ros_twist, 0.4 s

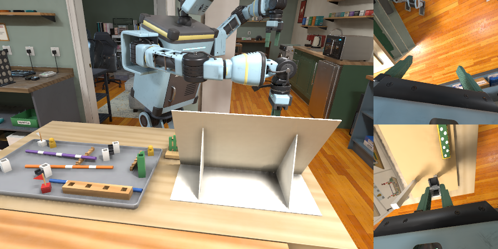R 627 -88 987, 0 0 -100, -57 82 0, 22. L 346 430 1230, 0 0 -100, 0 100 0, 110. Base. Camera 943 -937 1339, -62 68 -40, 74 67 1

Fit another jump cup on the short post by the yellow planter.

right_twist: {linear: {x: 0.001, y: 0.000, z: -0.136}, angular: {x: -0.01, y: -0.01, z: 0.00}}
right_gripper: {position: 0.000}
left_twist: {linear: {x: 0.000, y: 0.000, z: 0.000}, angular: {x: 0.00, y: 0.00, z: 0.00}}
left_gripper: {position: 0.110}
cmd_vel: {linear: {x: 0.000, y: 0.000}, angular: {z: 0.000}}
